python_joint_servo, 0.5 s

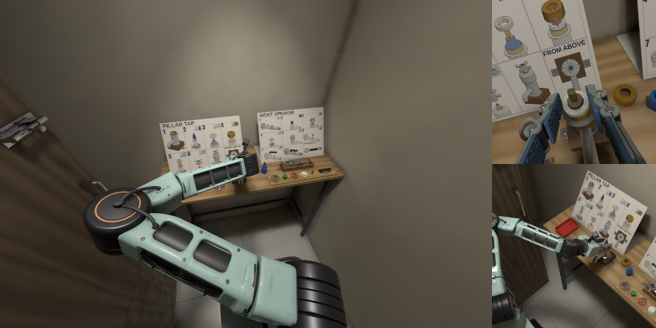R joints -67 74 -83 129 -41 -58 -85, 622 33 144, 81 1 -59, 1 -100 -1, 37. Torso joints 370. Base. Camera 2 118 673, 73 -15 -67, -20 -98 0
arm.servo_j([-1.165, 1.294, -1.444, 2.253, -0.724, -1.010, -1.491])
arm.gripper.move(0.037)
torso.move(0.370)
base.move(0.000, 0.000, 0.000)

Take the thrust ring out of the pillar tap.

arm.servo_j([-1.190, 1.213, -1.553, 2.245, -0.879, -1.005, -1.434])
arm.gripper.move(0.000)
